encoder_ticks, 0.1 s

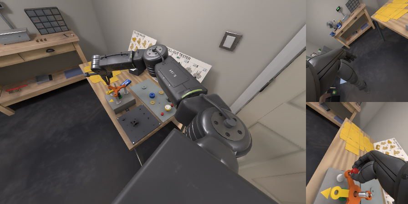R joints 95 32 -109 65 64 -63 75, 697 -265 167, 0 0 -100, 86 -51 0, 12, tips 13 26 104, 20 50 106, 5 51 105, -9 36 47, -18 35 42. L joints 136 54 -119 118 84 -68 64, 502 202 342, 0 0 -100, -100 0 0, 81, tips 13 10 103, 18 -89 104, 3 -90 105, -11 -90 102, -24 -88 86. Torso joints 734. Base. Head -48 49. Camera 107 -58 594, 44 -49 -75, -74 -67 0
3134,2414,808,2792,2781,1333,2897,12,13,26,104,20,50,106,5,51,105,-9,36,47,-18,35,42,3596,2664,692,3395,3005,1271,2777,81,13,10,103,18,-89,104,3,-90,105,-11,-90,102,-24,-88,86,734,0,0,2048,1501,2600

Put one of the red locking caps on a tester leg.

3125,2426,809,2807,2767,1352,2919,0,14,37,101,19,43,103,5,47,103,-9,37,47,-18,34,43,3596,2664,692,3395,3005,1270,2777,81,13,10,103,18,-89,104,3,-90,105,-11,-90,102,-24,-88,86,734,0,0,2048,1502,2600
